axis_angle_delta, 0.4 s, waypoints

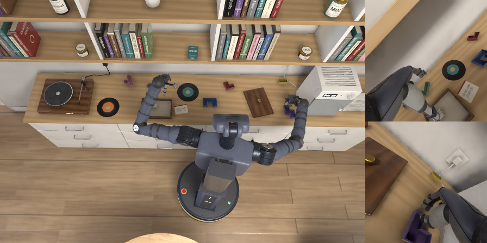R 663 -438 45, 0 0 -100, 97 26 0, 11, tips 15 34 124, 24 60 126, 6 60 125, -10 41 66, -21 39 60. L 435 447 305, 0 0 -100, -100 0 0, 96, tips 15 12 123, 24 -105 124, 6 -106 125, -10 -40 66, -21 -39 60. Base. Camera -487 112 1829, 41 10 -91, 24 -97 0

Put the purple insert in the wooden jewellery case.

right position: 0.0 0.1 -1.7; rotation: -0.02 -0.01 -1.00 0.7; gripper: 1.1; thumb: 0.0 0.0 0.0; index: 0.0 0.0 0.0; middle: 0.0 0.0 0.0; ring: 0.0 -0.1 0.0; little: 0.0 0.0 0.0
left position: 0.0 0.0 0.0; thumb: 0.0 0.0 0.0; index: -0.1 0.0 0.0; middle: 0.0 0.0 0.0; ring: 0.0 0.0 0.0; little: 0.0 0.0 0.0
